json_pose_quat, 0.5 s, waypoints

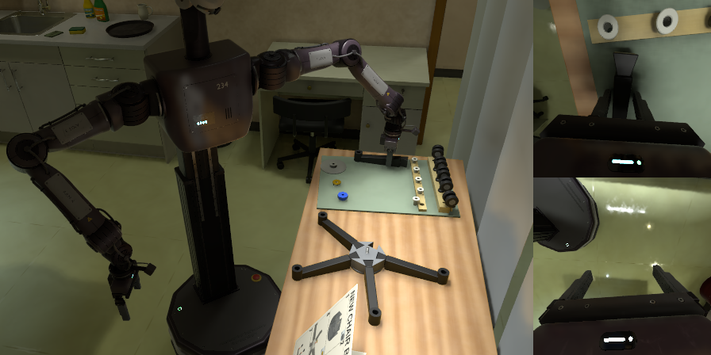R 288 -381 2, 0 0 -100, 87 -50 0, 110. L 98 743 30, 0 0 -100, 70 -71 0, 39. Base. Camera 1361 -419 1127, -74 35 -58, 45 89 -4
{"right": {"position": [0.288, -0.381, 0.002], "rotation": [0.000, -0.866, -0.501, 0.001], "gripper": 0.110}, "left": {"position": [0.098, 0.743, 0.030], "rotation": [0.002, 0.925, 0.380, 0.001], "gripper": 0.039}, "base": [0.000, 0.000, 0.000]}

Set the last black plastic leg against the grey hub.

{"right": {"position": [0.288, -0.382, 0.001], "rotation": [0.000, -0.864, -0.503, -0.003]}, "left": {"rotation": [-0.002, 0.925, 0.380, 0.002], "gripper": 0.000}}
